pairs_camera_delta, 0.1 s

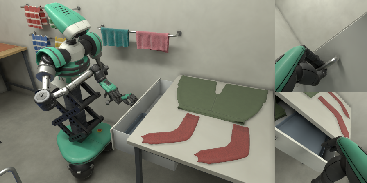R -160 46 1333, 3 87 50, 88 21 -42, 96, tips 15 -12 123, 21 106 124, 4 106 125, -13 107 122, -28 104 102. L -19 106 1562, 75 66 -7, -46 60 65, 0, tips 16 -43 123, 22 -51 125, 6 -46 123, -12 -49 122, -28 -57 110. Base. Camera 976, -4 -87 -50

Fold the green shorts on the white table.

R: position x=-2 y=-1 z=+0 rotation rx=-0.1 ry=+0.1 rz=-0.1 | L: position x=-28 y=-8 z=+10 rotation rx=-0.4 ry=-0.1 rz=-0.1 thumb thumb_x=+5 thumb_y=-38 thumb_z=-24 index index_x=-3 index_y=+25 index_z=-13 middle middle_x=-1 middle_y=+7 middle_z=-5 ring ring_x=+1 ring_y=+6 ring_z=-3 little little_x=+0 little_y=+5 little_z=-1 | base forward=+0 left=+0 turn_left=+0.0
